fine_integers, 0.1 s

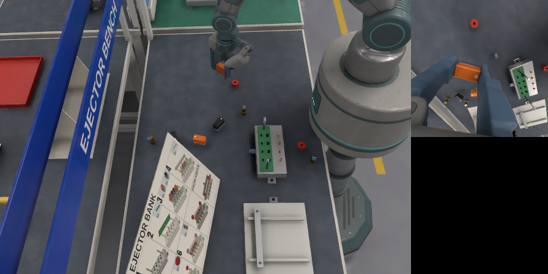R 474 -35 194, -1 -2 -100, -85 53 -1, 43. Base. Camera 318 913 1227, 15 -54 -83, -98 -18 -6
47428,-3544,19402,15102,-27361,235,4305,0,0,0

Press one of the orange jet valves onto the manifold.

44157,-6793,19408,20518,-23720,224,3267,17,-8,0
